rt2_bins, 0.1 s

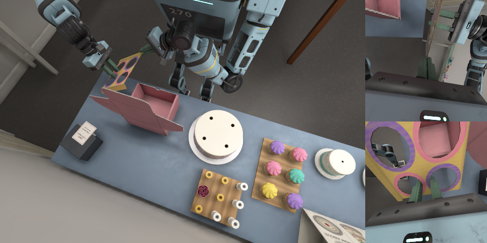R 406 -245 169, 8 46 -88, 100 1 9, 20. L 299 -147 225, 8 -82 -56, -9 -57 82, 1. Base. Camera 732 191 819, -31 -13 -94, -33 94 -2

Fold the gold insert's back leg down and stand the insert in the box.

0 128 128 128 128 128 128 221 128 128 128 128 122 124 255 128 128 128
